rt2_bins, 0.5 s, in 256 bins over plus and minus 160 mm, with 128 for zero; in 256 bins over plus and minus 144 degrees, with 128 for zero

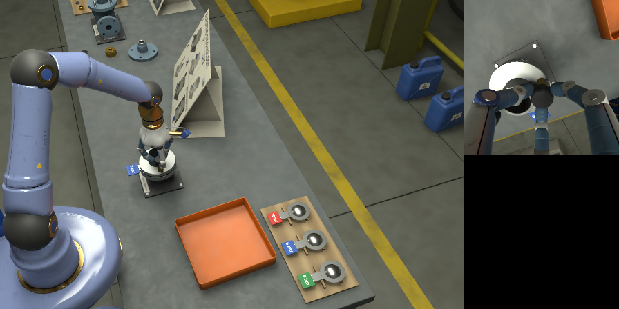R 396 271 142, 0 -1 -100, -82 -57 1, 27, tips 0 -21 146, 19 11 146, -19 11 146. Base. Camera 284 -742 1222, 22 65 -73, 95 -32 0

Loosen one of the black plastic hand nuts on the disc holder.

0 128 128 128 128 128 162 234 128 131 127 125 126 126 132 126 127 128 128 128
